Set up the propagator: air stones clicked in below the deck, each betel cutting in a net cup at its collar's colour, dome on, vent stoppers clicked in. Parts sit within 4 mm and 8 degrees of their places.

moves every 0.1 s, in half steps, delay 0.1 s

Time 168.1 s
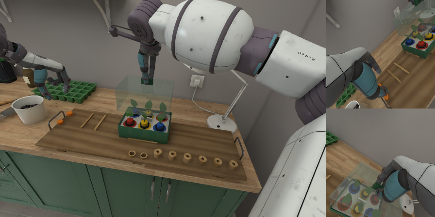C534 R491568400499600502513498599008t521543653i534571654m509571654e583528305 L403585391500600500453500412028t522475653i522409655m509446593e298555304

R501560496510500502500e518526495
R500556497e515520496
R500544497
R498530499502500501500
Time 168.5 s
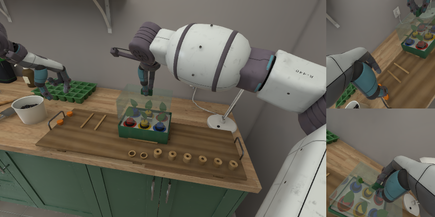C534 R491579399498600507513494599008t521543653i534571654m509571654e586532304 L403585391500600500453500412028t522475653i522409655m509446593e298555304

R500522497
R506512492
R511506488
R507508493497500498500
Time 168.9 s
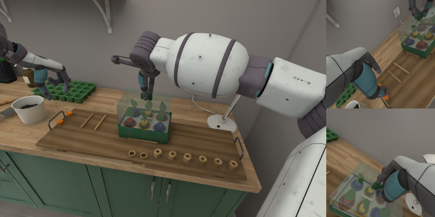C534 R492583398498600508513493599008t521543653i534571654m509571654e587535304 L403585391500600500453500412028t522475653i522409655m509446593e298555304

R499516502495500497500
R493520510491500496500
R491518513491500496500
R493506510
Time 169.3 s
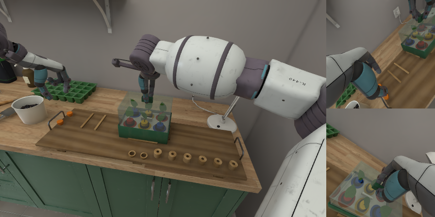C534 R492587400500600502513498599008t521543653i534571654m509571654e585535307 L403585391500600500453500412028t522475653i522409655m509446593e298555304

R496500502
hold
hold
R500500500t502521493i498489496m499489495
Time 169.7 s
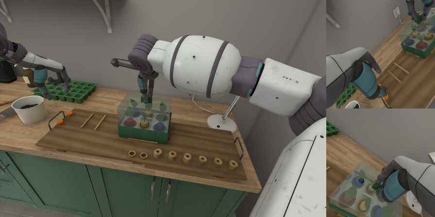C534 R491587400501600502513498599008t521543653i534571654m509571654e584535307 L403585391500600500453500412028t522475653i522409655m509446593e298555304

Rt501507498i499496499m500496499
R500500500t500499500i500501500m500501500
R500500500
Ri500501500
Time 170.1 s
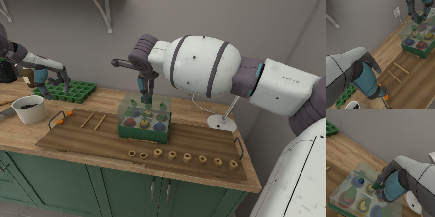C534 R491587400501600502513498599012t521540653i534573655m509573655e584535307 L403585391500600500453500412028t522475653i522409655m509446593e298555304

Rt500500499m500501500
Rt500498500i500503500m500503500
Rt500494500i500508500m500508500
Rt500493500
Rt500497500i500504500
